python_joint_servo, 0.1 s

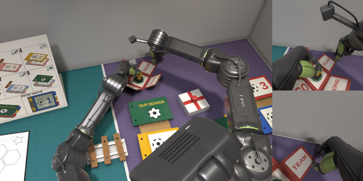R joints 96 33 -97 67 -116 78 -106, 654 -273 34, -6 3 -100, 80 -59 -6, 12, tips 15 28 124, 16 65 125, 6 44 74, -10 40 66, -21 39 60. L joints 63 3 -57 76 36 -54 82, 601 -162 59, 5 -75 -66, -100 -6 -1, 0, tips 18 -43 124, 17 -51 125, 7 -45 63, -10 -43 56, -22 -42 51. Torso joints 263. Base. Camera -56 161 885, 55 -26 -80, -43 -90 0
right.servo_j([1.668, 0.570, -1.697, 1.161, -2.025, 1.358, -1.854])
right.gripper.move(0.012)
right.move_thumb(0.015, 0.028, 0.124)
right.move_index(0.016, 0.065, 0.125)
right.move_middle(0.006, 0.044, 0.074)
right.move_ring(-0.010, 0.040, 0.066)
right.move_little(-0.021, 0.039, 0.060)
left.servo_j([1.098, 0.049, -0.991, 1.333, 0.621, -0.949, 1.427])
left.gripper.move(0.000)
left.move_thumb(0.018, -0.043, 0.124)
left.move_index(0.017, -0.051, 0.125)
left.move_middle(0.007, -0.045, 0.063)
left.move_ring(-0.010, -0.043, 0.056)
left.move_little(-0.022, -0.042, 0.051)
torso.move(0.263)
base.move(0.000, 0.000, 0.000)

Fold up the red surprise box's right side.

right.servo_j([1.654, 0.580, -1.697, 1.165, -2.027, 1.340, -1.850])
right.move_thumb(0.016, 0.028, 0.124)
right.move_index(0.015, 0.066, 0.125)
right.move_little(-0.022, 0.039, 0.059)
left.servo_j([1.091, 0.045, -1.000, 1.316, 0.618, -0.950, 1.423])
left.move_thumb(0.019, -0.072, 0.109)
left.move_index(0.023, -0.022, 0.109)
left.move_ring(-0.010, -0.042, 0.057)
left.move_little(-0.022, -0.042, 0.052)
